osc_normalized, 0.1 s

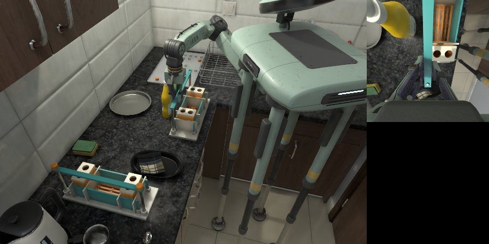R 266 392 193, 2 -1 -100, -47 -88 0, 17. Base. Camera -719 579 907, 74 -17 -65, -22 -98 0

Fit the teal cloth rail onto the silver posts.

[0.000, 0.000, -0.014, 0.004, 0.016, 0.000, 0.85, 0.000, 0.000, 0.000]
